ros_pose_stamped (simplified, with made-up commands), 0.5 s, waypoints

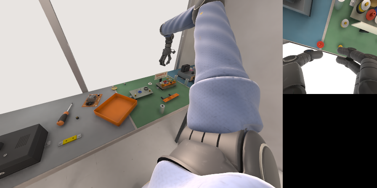R 721 -910 118, 0 2 -100, -4 100 2, 37, tips 0 -31 158, 15 29 160, -15 29 160. Base. Head -40 37. Camera 121 -64 487, 61 -51 -61, -65 -76 0
pose: {position: {x: 0.7210, y: -0.9105, z: 0.1178}, orientation: {x: 0.020, y: -1.000, z: -0.008, w: 0.002}}
gripper: {position: 0.0373}
thumb: {thumb_x: 0.0000, thumb_y: -0.0308, thumb_z: 0.1582}
index: {index_x: 0.0152, index_y: 0.0290, index_z: 0.1597}
middle: {middle_x: -0.0152, middle_y: 0.0290, middle_z: 0.1598}
base: {forward: 0.0000, left: 0.0000, turn_left: 0.000}
head: {pan: -0.704, tilt: 0.644}

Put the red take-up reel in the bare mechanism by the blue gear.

pose: {position: {x: 0.7307, y: -0.9558, z: 0.0453}, orientation: {x: -0.110, y: -0.994, z: 0.001, w: 0.002}}
gripper: {position: 0.0374}
thumb: {thumb_x: 0.0000, thumb_y: -0.0302, thumb_z: 0.1582}
index: {index_x: 0.0152, index_y: 0.0286, index_z: 0.1595}
middle: {middle_x: -0.0152, middle_y: 0.0286, middle_z: 0.1596}
head: {pan: -0.703, tilt: 0.644}
